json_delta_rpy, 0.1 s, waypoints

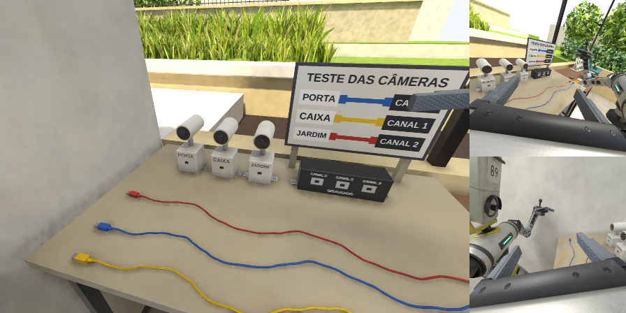R 338 -207 372, -5 100 -7, 100 5 4, 110. L 302 332 332, 52 -85 -7, -86 -52 2, 110. Base. Camera 131 7 442, 86 6 -50, 8 -100 0

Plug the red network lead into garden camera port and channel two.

{"right": {"position": {"x": -0.9, "y": -0.9, "z": 0.3}, "rotation": {"roll": 0.0, "pitch": -0.1, "yaw": 0.0}}, "left": {"position": {"x": -0.5, "y": 0.6, "z": 0.7}, "rotation": {"roll": 0.0, "pitch": -0.1, "yaw": 0.1}}, "base": {"forward": 45.8, "left": -1.5, "turn_left": -3.1}}
